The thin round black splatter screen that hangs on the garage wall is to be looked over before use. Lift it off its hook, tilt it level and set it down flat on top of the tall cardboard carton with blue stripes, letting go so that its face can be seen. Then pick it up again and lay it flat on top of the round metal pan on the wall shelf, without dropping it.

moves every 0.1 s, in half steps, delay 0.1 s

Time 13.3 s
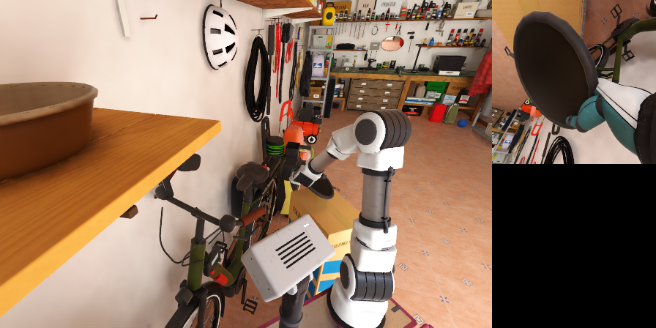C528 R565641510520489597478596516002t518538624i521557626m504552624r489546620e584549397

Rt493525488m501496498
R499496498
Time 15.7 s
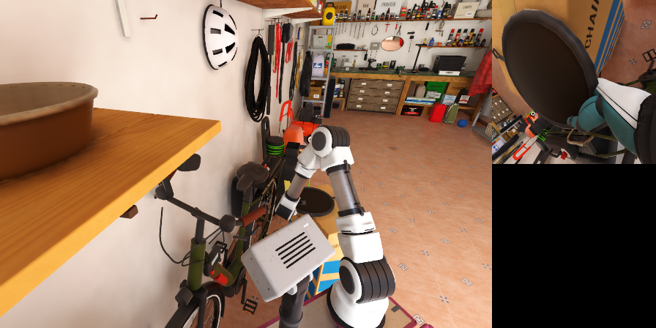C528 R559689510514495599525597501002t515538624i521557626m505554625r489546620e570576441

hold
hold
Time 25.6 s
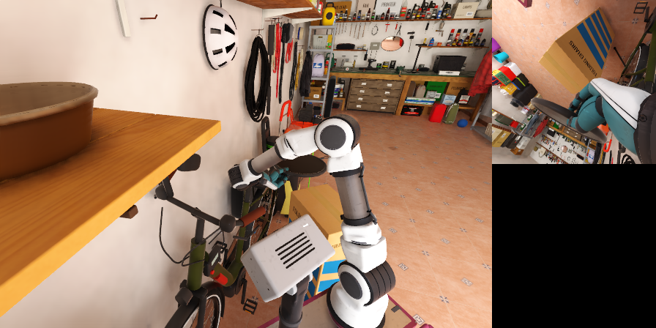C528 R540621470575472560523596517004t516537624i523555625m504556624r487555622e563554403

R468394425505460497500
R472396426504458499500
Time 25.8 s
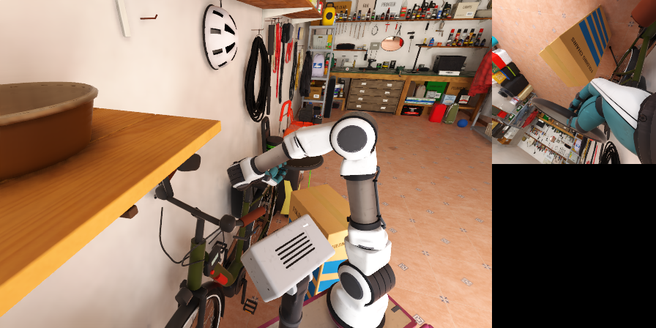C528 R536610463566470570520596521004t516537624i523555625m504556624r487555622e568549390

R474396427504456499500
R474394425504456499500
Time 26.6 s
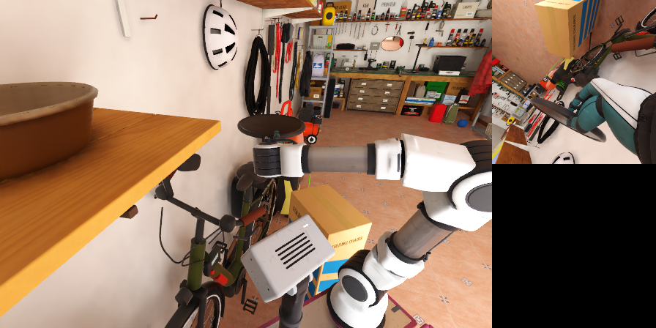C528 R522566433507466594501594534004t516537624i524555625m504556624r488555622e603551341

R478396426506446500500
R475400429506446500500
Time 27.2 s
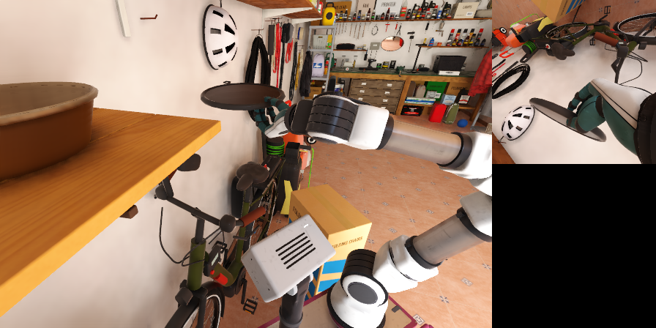C528 R512534409452462579480593532004t516536624i526554625m504556624r488555622e627557343

R449414425504446501500i493483492
R442420421504448501500
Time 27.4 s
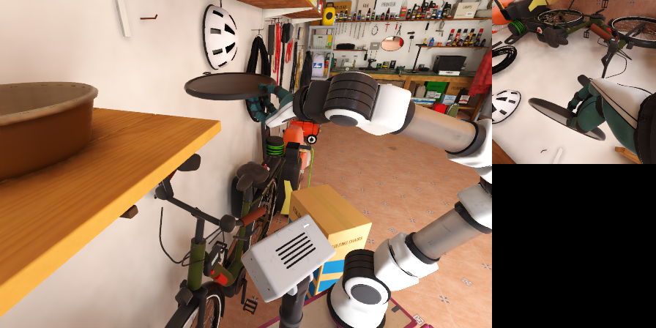C528 R507524401437462568475592528004t516536624i527554625m504556624r488556622e630557349

R437428417504450499500
R430436413504452499500t503529487i493482492r501494497
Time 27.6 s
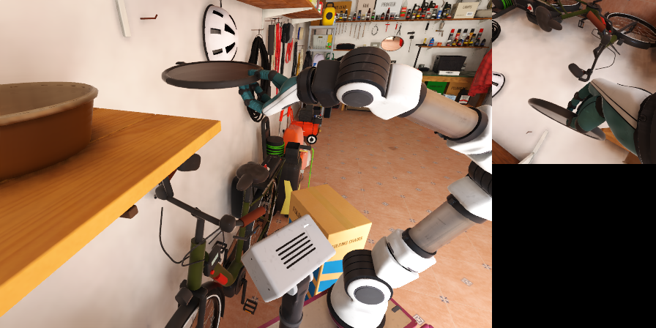C528 R501516393425462554470592523004t516536624i527553624m504556624r488556622e628555357

R426446412502456499500
R424458410502462499500
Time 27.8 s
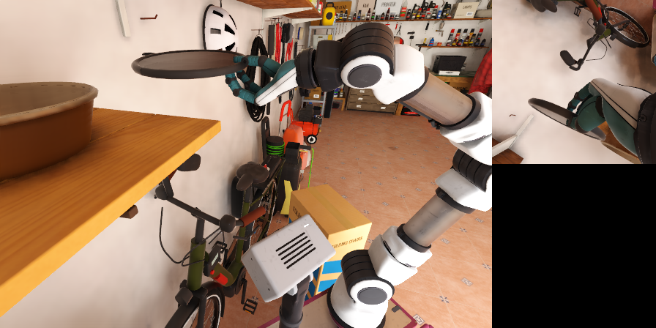C528 R493509383416462539467592519004t516536624i525554625m504556624r488555622e624552363

R423466407502466499500i497483492r500497499
R422472403501470496500
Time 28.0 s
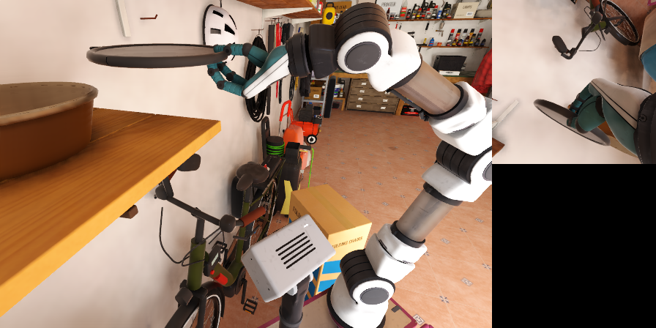C528 R485504373411463527465593514004t515536624i521555625m504556623r488554621e616550367

R421478399501474496500i501484493
R427484400501478498500i504485494
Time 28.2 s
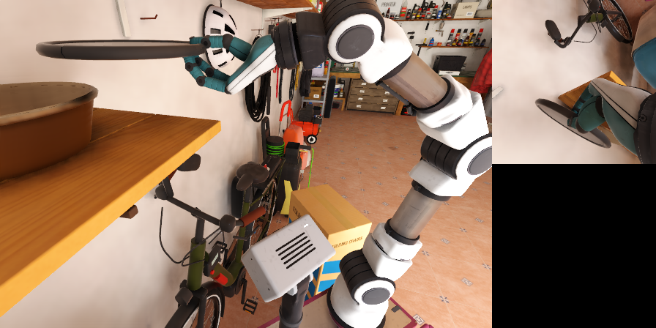C528 R477501363408465516466593510004t514537624i516555625m504556623r488554621e607548368

R435490409501482498500
R449494420501486498500i499482492
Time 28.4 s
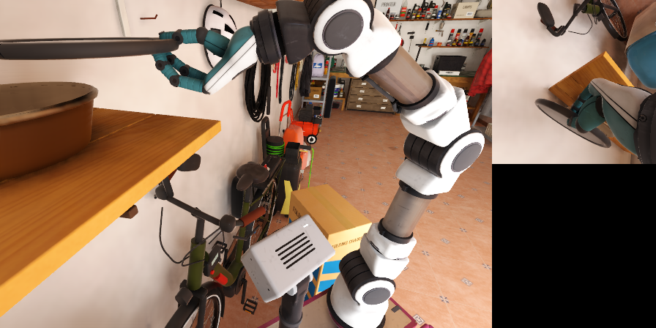C528 R469499352406466509467594507004t515537624i520556625m504556624r488554621e598546367

R459496435500490500500
R473496454500492500500
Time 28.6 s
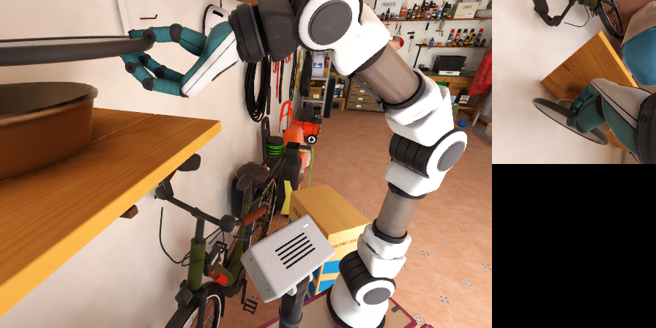C528 R463499343405468504468595506004t516537624i520556625m504556624r488555621e589546366

R483496471i504485494
R494496484
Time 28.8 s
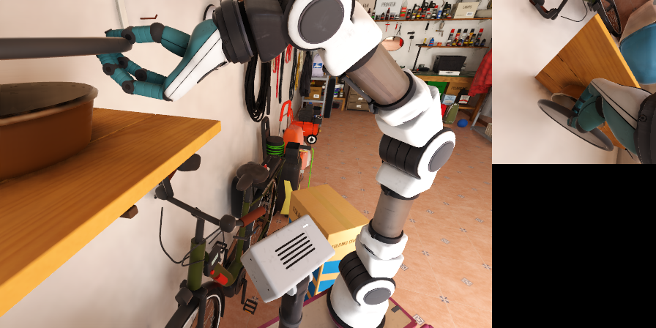C528 R459499338405469501469595505004t515537624i516556625m504556623r488554621e584546366

R498498493499498502500i503483493
hold
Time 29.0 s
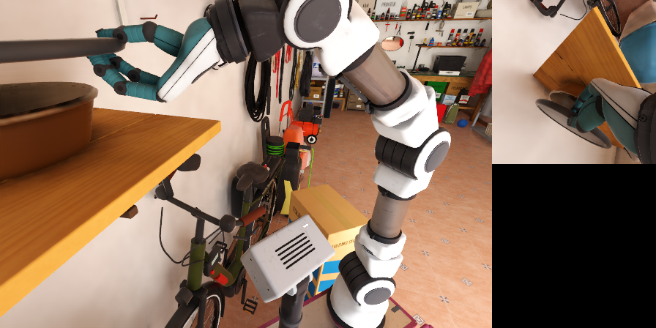C528 R458499336405469501469595505004t515537624i520556625m504556624r488554621e583546365

Rt503528487i499482492
R501498496499500504500
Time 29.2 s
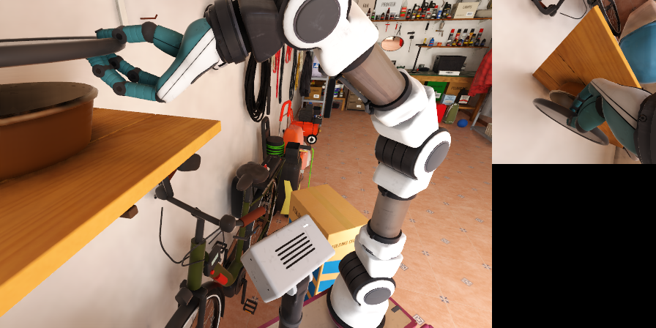C528 R458499336405468500468595504004t516537624i522556625m504556624r488555622e583546365

hold
R499502498t501528487i495481491
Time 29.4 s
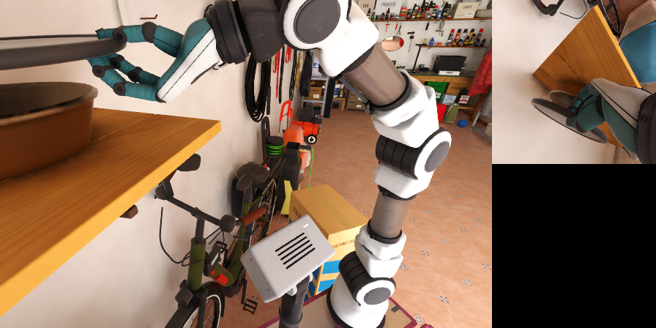C528 R458499336405468500468595504004t517537624i525555625m504556624r488556622e583546365

R491512496498500501500
R487522493
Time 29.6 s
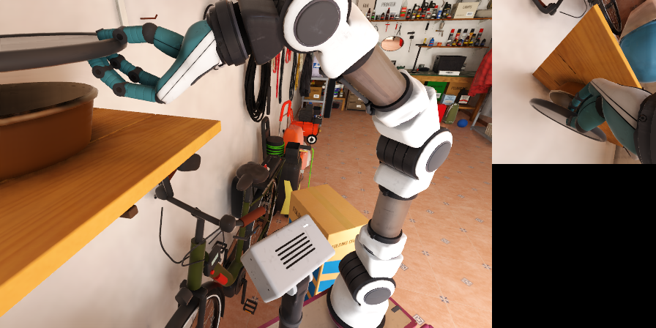C528 R458499336405467500467594504004t517537624i524555625m504557624r488556622e584546365

R486528492497498503500i498482492m501496498
R489530495
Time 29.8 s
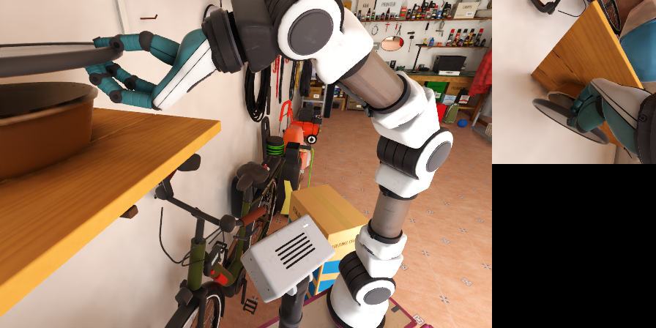C528 R456502336405467500467594503004t516537624i521555625m504556624r488555622e584546365

R495528497
R499524496499500502500i502483493
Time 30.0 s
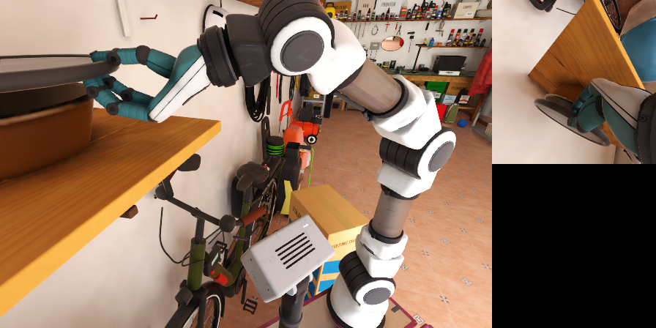C528 R455506335406466500466594502004t514537624i518556625m505556623r488555621e586546366

R499520496
R501514496
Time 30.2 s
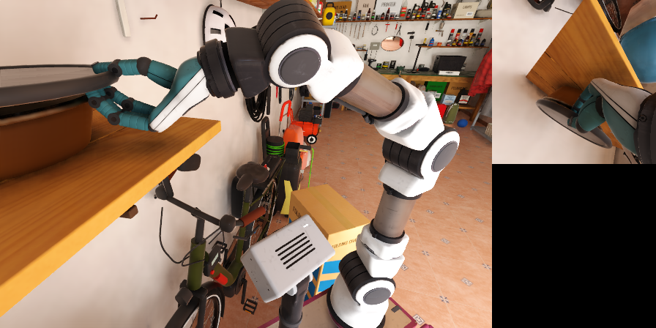C528 R455509335406466500466594502004t514537624i518556625m505556623r488555621e587546366

R501508496
R501502498
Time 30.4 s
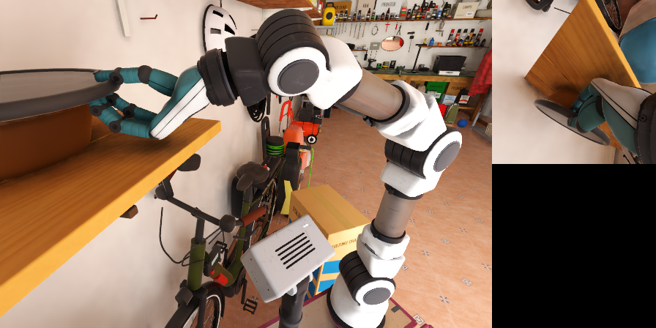C528 R455511335406466500466594502004t515537624i520556625m505556623r488555622e588546366

hold
Ri499482492
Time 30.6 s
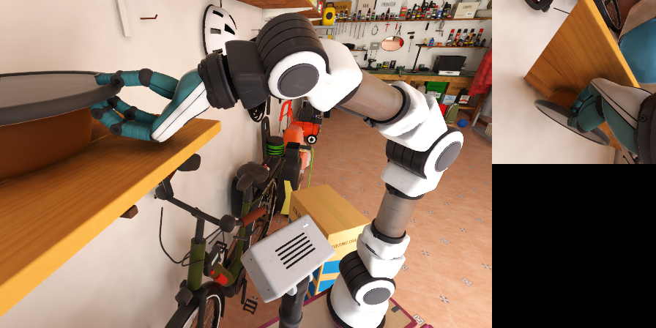C528 R455511335406466500466594502004t515537624i520556625m505556623r488555622e589546366

R501498496
hold
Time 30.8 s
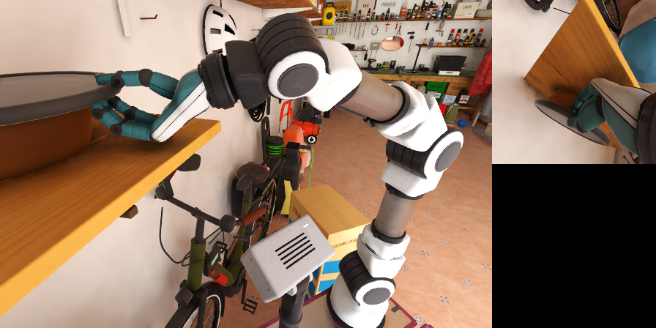C528 R455511335406466500466594502004t515537624i519556625m505556623r488555622e589546366

Ri503483493m500497499
hold
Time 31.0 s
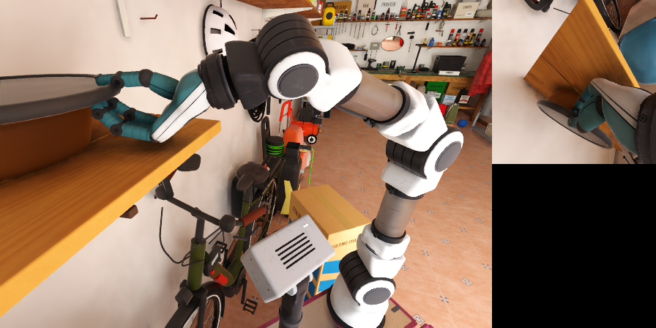C528 R455511335406466500466594502004t514537624i516556625m505556623r488554621e589546366

R503498497
hold
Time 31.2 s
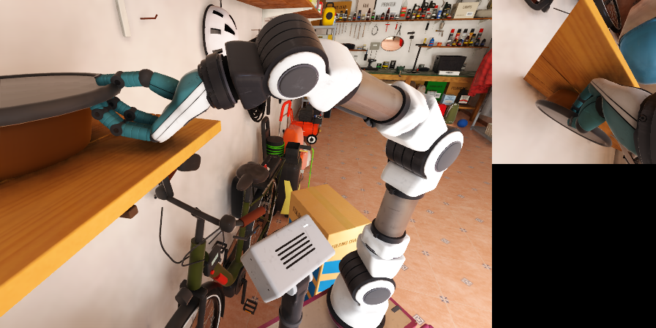C528 R455511335406466500466594502004t514537624i520556625m505556624r488555622e589546366

Ri499482492
hold
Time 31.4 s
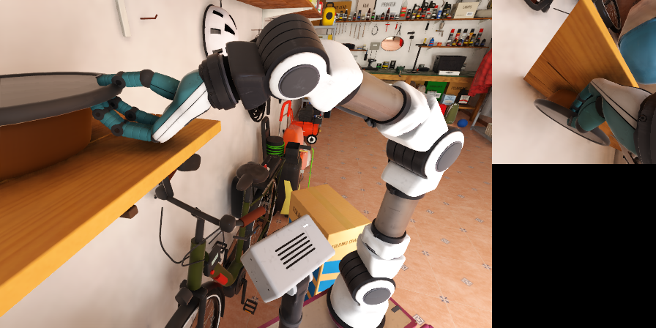C528 R455511335406466500466594502004t515537624i521556625m505556624r488555622e589546366

hold
R501498496500500500500t501515495i499491497m500498500r500498499
